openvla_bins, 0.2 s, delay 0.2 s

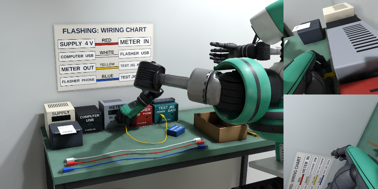R 305 -199 1388, -95 -17 24, 22 15 96, 96, tips 15 -12 123, 21 106 124, 4 106 125, -13 107 122, -28 104 102. L -84 133 1498, -24 80 55, 86 -9 50, 0, tips 12 -37 105, 18 -58 111, 6 -45 63, -10 -43 55, -22 -42 50. Base. Camera 527, 0 -97 -25

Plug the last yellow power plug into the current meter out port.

128 128 128 128 128 128 255 128 128 128 128 128 128 128 128 128 128 128 128 128 128 128 125 128 128 128 128 128 0 128 128 128 128 128 128 128 128 128 128 128 128 128 128 128 128 128 128
